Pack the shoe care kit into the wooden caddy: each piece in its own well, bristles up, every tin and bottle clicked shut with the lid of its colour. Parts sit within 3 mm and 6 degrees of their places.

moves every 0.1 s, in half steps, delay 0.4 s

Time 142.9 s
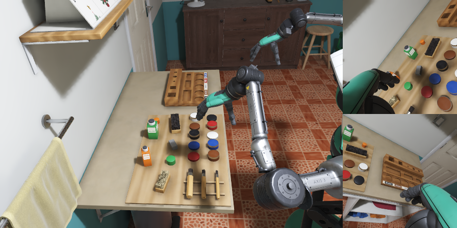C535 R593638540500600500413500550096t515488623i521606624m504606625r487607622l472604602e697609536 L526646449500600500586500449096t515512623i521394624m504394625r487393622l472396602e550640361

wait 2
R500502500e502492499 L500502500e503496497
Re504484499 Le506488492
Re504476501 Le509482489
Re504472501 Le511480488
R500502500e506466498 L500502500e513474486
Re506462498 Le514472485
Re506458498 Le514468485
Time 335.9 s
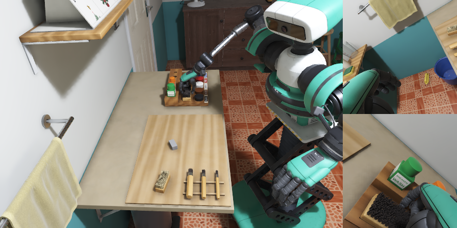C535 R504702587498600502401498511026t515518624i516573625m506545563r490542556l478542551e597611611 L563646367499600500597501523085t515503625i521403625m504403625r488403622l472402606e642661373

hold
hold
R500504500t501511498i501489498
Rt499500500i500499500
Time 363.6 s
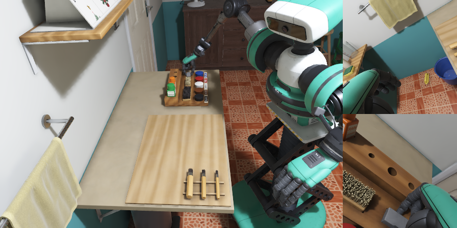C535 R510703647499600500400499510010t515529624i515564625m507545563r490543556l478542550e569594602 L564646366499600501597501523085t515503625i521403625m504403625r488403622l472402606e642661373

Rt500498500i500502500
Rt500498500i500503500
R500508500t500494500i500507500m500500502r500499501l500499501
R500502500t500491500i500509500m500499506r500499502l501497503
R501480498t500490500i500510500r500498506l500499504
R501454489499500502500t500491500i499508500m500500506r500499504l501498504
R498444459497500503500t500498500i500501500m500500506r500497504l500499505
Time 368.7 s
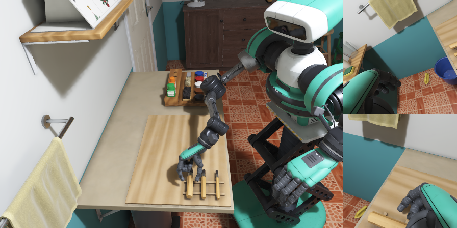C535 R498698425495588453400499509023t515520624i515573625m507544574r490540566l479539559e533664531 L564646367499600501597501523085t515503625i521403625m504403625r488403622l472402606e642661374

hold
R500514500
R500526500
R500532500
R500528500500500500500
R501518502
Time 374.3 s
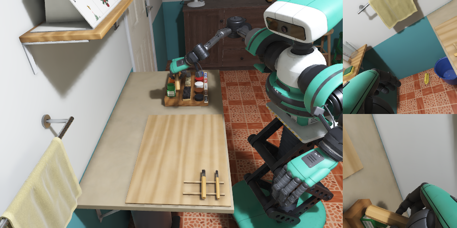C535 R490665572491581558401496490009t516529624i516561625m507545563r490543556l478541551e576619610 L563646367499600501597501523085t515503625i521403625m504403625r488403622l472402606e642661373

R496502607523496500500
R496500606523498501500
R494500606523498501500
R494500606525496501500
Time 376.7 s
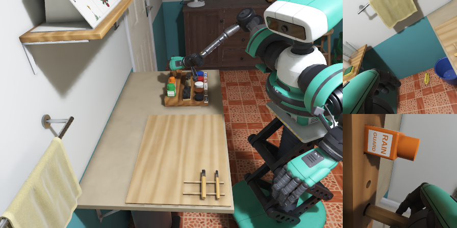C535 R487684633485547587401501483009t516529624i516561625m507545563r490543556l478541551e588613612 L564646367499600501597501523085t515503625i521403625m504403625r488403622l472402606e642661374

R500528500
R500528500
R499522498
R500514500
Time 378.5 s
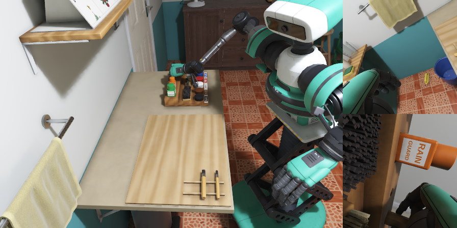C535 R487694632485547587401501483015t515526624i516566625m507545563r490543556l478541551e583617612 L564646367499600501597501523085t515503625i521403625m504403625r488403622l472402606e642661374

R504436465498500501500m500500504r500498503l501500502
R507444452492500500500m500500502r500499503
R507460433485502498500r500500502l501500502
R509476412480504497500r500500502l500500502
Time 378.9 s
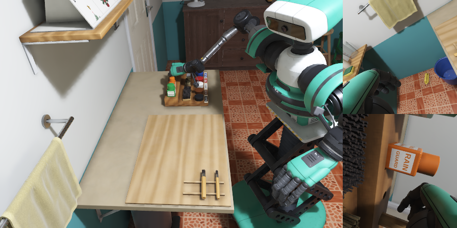C535 R488688627485547587401500483022t515521624i515572625m506543572r490541561l478539556e585615612 L563646367499600501597501523085t515503625i521403625m504403625r488403622l472402606e642661374

R509484397477504499500r500500502
R511488390475504499500r500501501l500500502
R511490390475504499500r500501501e477526500
R511490390475504499500e468528499
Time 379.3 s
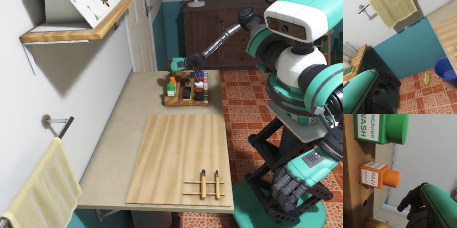C535 R490679613486555582401499484022t515521624i515573625m506543574r490539564l479539558e588612612 L564646367499600501597501523085t515503625i521403625m504403625r488403622l472402606e642661374

R511488390475504499500
R512488392475504499500
R512492392475502499500
R511492390475502499500
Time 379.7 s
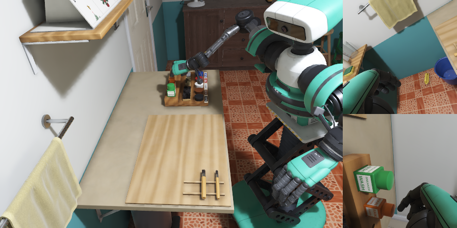C535 R492677589488569571401497487023t515521624i515573625m506543574r490540566l479539560e583617612 L564646367499600501597501523085t515503625i521403625m504403625r488403622l472402606e642662373

R511492390475504499500
R512496392474504497500
R512498392476504497500
R512500392477502499500
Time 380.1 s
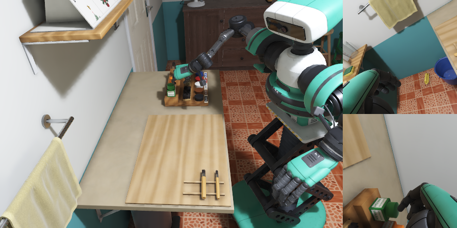C535 R495675565490581557401495490023t515521624i515573625m506543574r490540566l479539560e573622610 L564646367499600500597501523085t515503625i521403625m504403625r488403622l472402606e642661373

R511502390475502499500e429528456
R512506392475504499500e429524450
R512508392475504499500e434530445
R512512392475504499500e439536441
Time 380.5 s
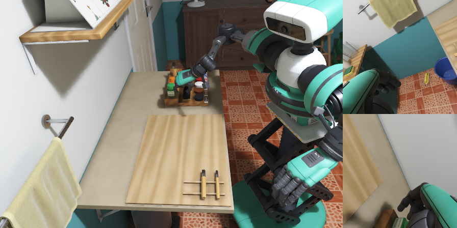C535 R498675541492590542400494493023t515521624i515573625m506543574r490540566l479539560e557630603 L564646367499600500597501523085t515503625i521403625m504403625r488403622l472402606e642661373

R512512392475502499500e444534437
R513516394475502499500
R513516394475504499500
R511518395475504499500
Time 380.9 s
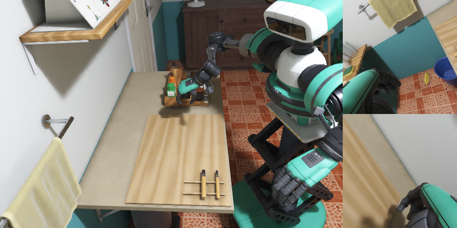C535 R500677515493597523400494498023t515521624i515573625m506543574r490540566l479539560e543636591 L564646367499600500597501523085t515503625i521403625m504403625r488403622l472402606e642661374

R511522395473502500500
R513524394473502500500e476532432
R513526396475504499500
R511526397475502499500
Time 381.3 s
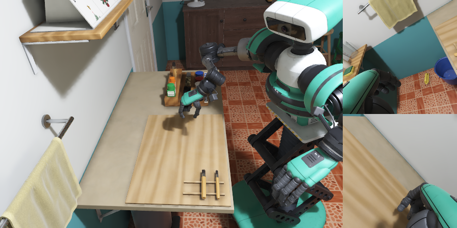C535 R503681494495600507400494501023t515521624i515573625m506543574r490540566l479539560e533644576 L563646367499600500597501523085t515503625i521403625m504403625r488403622l472402606e642661373

R511528397475502499500
R511528397475504501500e498532430
R513530396475504501500e500530431
R511530397475502499500e505530432
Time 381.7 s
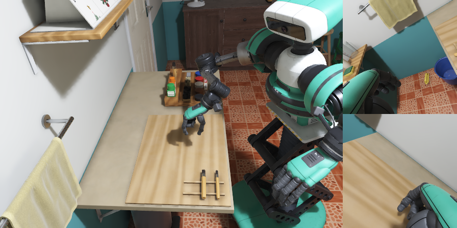C535 R505686471495599489400496504023t515521624i515573625m506543574r490540566l479539560e529652561 L563646367499600500597501523085t515503625i521403625m504403625r488403622l472402606e642661373

R511532397475502499500e511532432
R510528401475504501500e516528435
R510526407477504500500e517524439
R510522426481502499500e515520452
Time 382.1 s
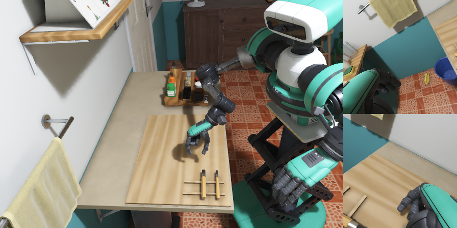C535 R508692448496596472400497506023t515521624i515573625m506543574r490540566l479539560e529658545 L564646367499600501597501523085t515503625i521403625m504403625r488403622l472402606e642661373

R507518446485500500500e513514467
R502510472
R500502492496500501500
hold
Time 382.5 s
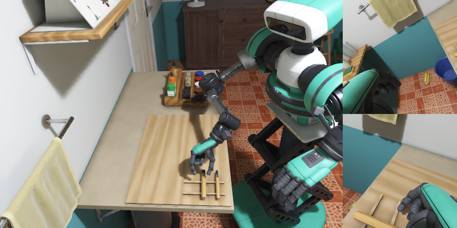C535 R510698427495590457400499509023t515521624i515573625m506543574r490540566l479539560e532663532 L564646367499600501597501523085t515503625i521403625m504403625r488403622l472402606e642661373

hold
hold
R499512502t500501500i500498500
R499524504
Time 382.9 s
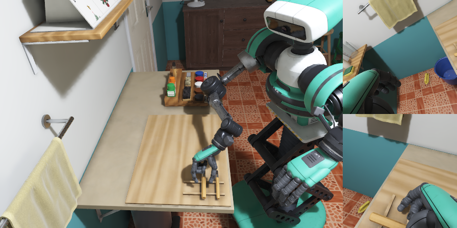C535 R511699424495588454400499509023t515521624i515573625m506543574r490540566l479539560e533664529 L564646367499600501597501523085t515503625i521403625m504403625r488403622l472402606e642661374

R501530504t500506499i500494499m500500499r500500499l500500498
R501526504t500503500i500498500m500500501r499500500l500500499
R501516502t500503500i500496500m500501500
Rt500498501i500501501m500500501r500500501l500500501
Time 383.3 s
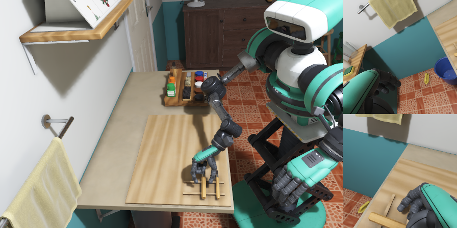C535 R510701424495588454400499509021t515521624i515572625m506543574r490540566l479539560e534665530 L564646367499600501597501523085t515503625i521403625m504403625r488403622l472402606e642661374

Rt500501500i500498500
Rt500507499i500493498m500500498r500501498l501500499
Rt500500501i499500500m500500501r500501500l501500500
Rt500498501m500500501
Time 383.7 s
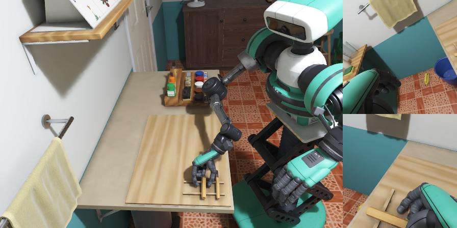C535 R510705424495588454400499509017t515524624i515569625m506543574r490540566l478539559e535667531 L564646367499600501597501523085t515503625i521403625m504403625r488403622l472402606e642661374

Rt500501501i500499501r500500501l500500501
Rt500505500
Ri501495500
Rt499505500i500495500
Rt500504500i500495500
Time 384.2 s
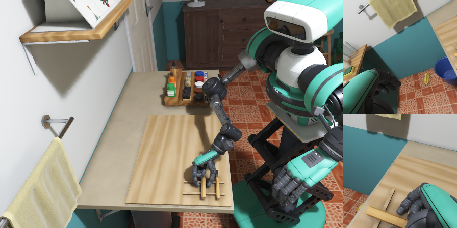C535 R511705424495588454400499509016t515525624i515569625m506543574r490541566l479539559e535667531 L564646367499600501597501523085t515503625i521403625m504403625r488403622l472402606e642661374

Rt500504500i500495500
Rt500505500i500495500
Rt501505498i501495498m500500499
Rt501510496i502490496m500500497r500500497l500500498
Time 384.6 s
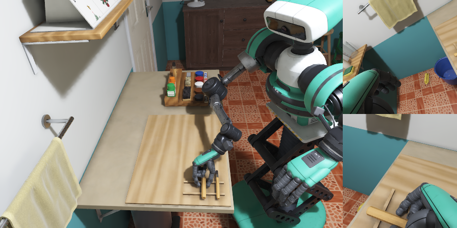C535 R511705424495588454400499509007t515531625i516563626m506543574r490541566l479539560e535667531 L564646367499600501597501523085t515503625i521403625m504403625r488403622l472402606e642661374

Rt501514495i502486495l501500497
R498492507501500502500m500500497r500500497
R496478516502498501500m500500497r500500497l501501497
R490470538507496504500m500500497r500500497e482480532
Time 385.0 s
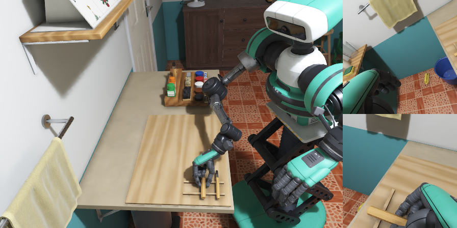C535 R511705424495588454400499509004t515533625i516560626m506543574r490541566l479539560e535667531 L564646367499600501597501523085t515503625i521403625m504403625r488403622l472402606e642661374

R483470570513490509500m500500497l500500498e476474561
R480472594517486514500m500500497r500500497l500500498e479470585
R477474605519484513500e487468596
R475472607520484513500m500500497r500501497l500501498e493462598
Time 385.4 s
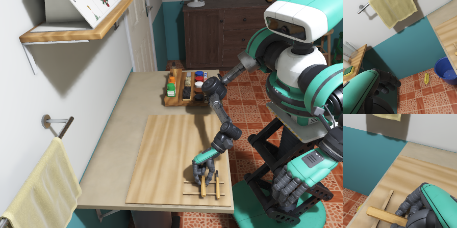C535 R510702427495589455400498508003t515533624i516560625m506543570r490540562l479540556e533665534 L564646367499600501597501523085t515503625i521403625m504403625r488403622l472402606e642661374

R475472607521484515500e502458598
R477474607521484515500m500500497r500501498l500501498e510456597
R477474607520484513500e519454599
R477474607520484513500e526452596
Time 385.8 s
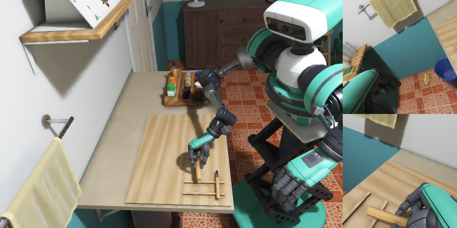C535 R505697447490593465401489497003t515533624i516560625m507544567r490540559l479540554e530658553 L563646367499600501597501523085t515503625i521403625m504403625r488403622l472402606e642661373

R477472605519484513500t502513496m500501499r499501499l500501499e537450596
R479476604519484513500e546450593
R479474606519484515500e558448589
R482474608520486513500e567448585
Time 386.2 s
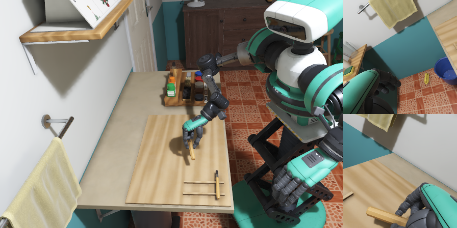C535 R500691470484596478403480483003t515533624i516560625m507544564r490541557l478541552e533648574 L564646367499600501597501523085t515503625i521403625m504403625r488403622l472402606e642661374

R482474608520486513500e578450579
R484476607520484513500e585452569
R486476606520484513500e592450565
R486474606519484515500
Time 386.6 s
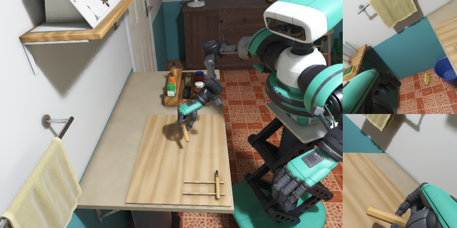C535 R495686493475596489409473469004t515533624i516560625m507545563r490542556l478542551e545637593 L563646367499600501597501523085t515503625i521403625m504403625r488403622l472402606e642661373

R488474608519484515500
R489474610519486513500
R491476609519486513500
R492476609520484513500e594458514
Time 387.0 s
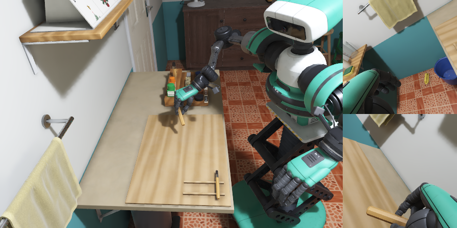C535 R491681516467594500416470455004t515533624i516560625m507545563r490542556l478542551e565627607 L564646367499600501597501523085t515503625i521403625m504403625r488403622l472402606e642661374

R494476608520484513500e585460504
R494476608519484513500
R497476609519484513500
R497476611521484515500
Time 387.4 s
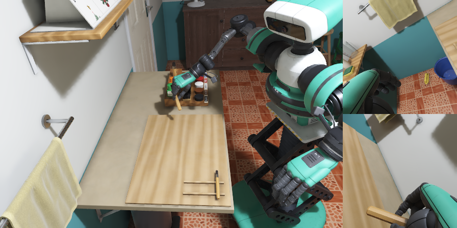C535 R489675540457590508425469442004t515533624i516560625m507545563r490542556l478542551e585617612 L564646367499600501597501523085t515503625i521403625m504403625r488403622l472402606e642661373

R499476609521486515500
R500474606519484513500
R503474608519484513500
R503476608520484513500
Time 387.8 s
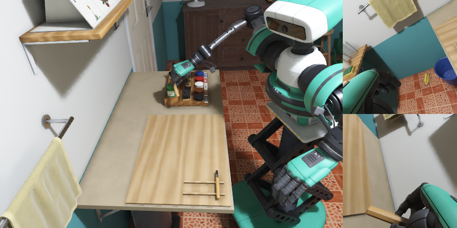C535 R488670564447583515436471429004t515533624i516560625m507545563r490542556l478542551e599603610 L564646367499600501597501523085t515503625i521403625m504403625r488403622l472402606e642661373

R505478609519484513500
R506478611519484513500
R506476611519484515500
R506476611519486513500
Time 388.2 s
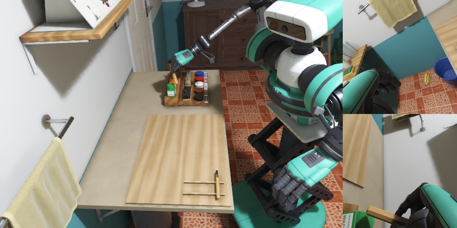C535 R487664587436575520447476419004t515533624i516560625m507545563r490542556l478542551e599586602 L563646367499600501597501523085t515503625i521403625m504403625r488403622l472402606e642661374

R506476611520486513500
R506480605521484515500
R505484594522482517500
R505492586521484515500
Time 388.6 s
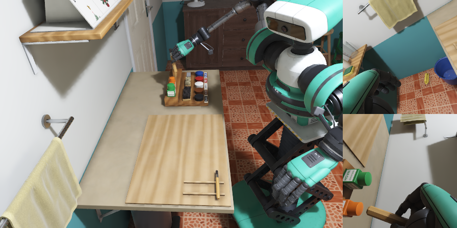C535 R488659611426564521460484410004t515533624i516560625m507545563r490542556l478542551e598585602 L564646367499600501597501523085t515503625i521403625m504403625r488403622l472402606e642661374

R504504584518488511500
R501526575513492509500
R501554560
R502576541
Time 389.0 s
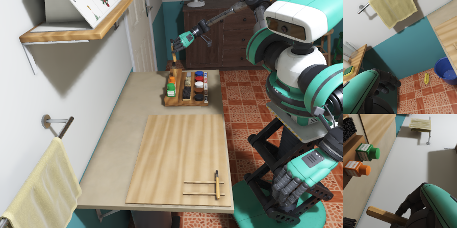C535 R489655632417553520473494404004t515533624i516560625m507545563r490542556l478542551e594592606 L564646367499600501597501523085t515503625i521403625m504403625r488403622l472402606e642661374

R500586521
R500582506
R501568502
R500544500
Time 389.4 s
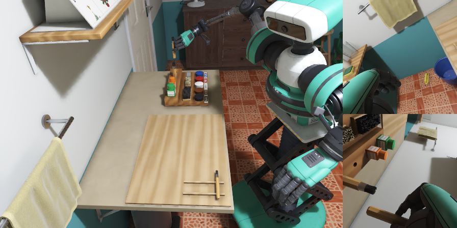C535 R490663647414547519478500402004t515533624i516560625m507545563r490542556l478542551e587603610 L564646367499600501597501523085t515503625i521403625m504403625r488403622l472402606e642661374

R500518500
hold
hold
hold
